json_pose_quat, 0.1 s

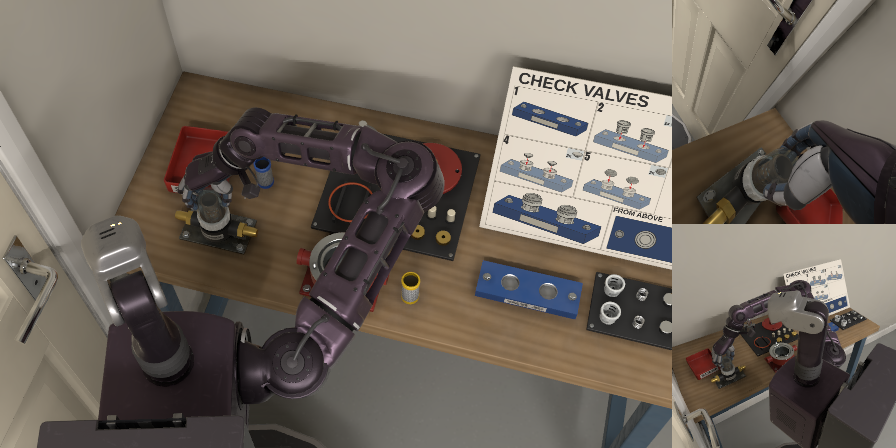R 424 -6 97, 0 0 -100, 2 100 0, 39, tips 13 15 104, 18 67 105, 3 66 105, -11 60 103, -23 62 91. Base. Camera -413 -265 1425, 51 3 -86, -2 -100 -4
{"arm": {"position": [0.424, -0.006, 0.097], "rotation": [0.001, 0.011, 1.000, -0.002], "gripper": 0.039, "thumb": [0.013, 0.015, 0.104], "index": [0.018, 0.067, 0.105], "middle": [0.003, 0.066, 0.105], "ring": [-0.011, 0.060, 0.103], "little": [-0.023, 0.062, 0.091]}, "base": [0.000, 0.000, 0.000]}

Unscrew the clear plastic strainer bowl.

{"arm": {"position": [0.424, -0.005, 0.097], "rotation": [0.001, -0.214, 0.977, -0.002], "gripper": 0.024, "thumb": [0.015, 0.048, 0.092], "index": [0.017, 0.045, 0.100], "middle": [0.003, 0.055, 0.102]}}
